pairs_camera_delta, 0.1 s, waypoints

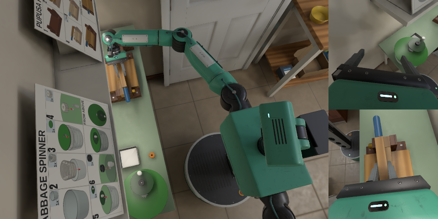R -241 -199 1235, 19 84 50, -96 26 -7, 25. L -63 502 739, -70 -4 71, 52 -71 47, 110. Base. Camera 1190, -2 -34 -94

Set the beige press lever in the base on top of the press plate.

R: position x=-8 y=-2 z=+2 rotation rx=-0.2 ry=+0.6 rz=+2.9 grip=-25 | L: position x=+1 y=+0 z=+0 rotation rx=+0.0 ry=-0.1 rz=+0.0 | base forward=+0 left=-1 turn_left=+0.0
